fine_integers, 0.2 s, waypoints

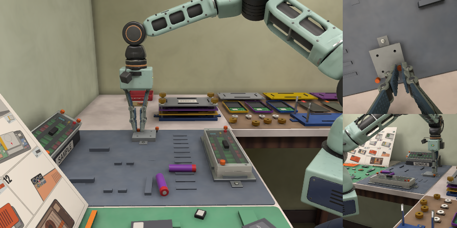R 595 162 856, 0 0 -100, 75 67 0, 10. Base. Camera -9 705 1146, 62 -72 -30, -76 -65 0
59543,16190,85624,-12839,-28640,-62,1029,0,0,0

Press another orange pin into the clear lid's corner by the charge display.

59443,16195,87024,-12929,-28611,51,49,19,-19,2
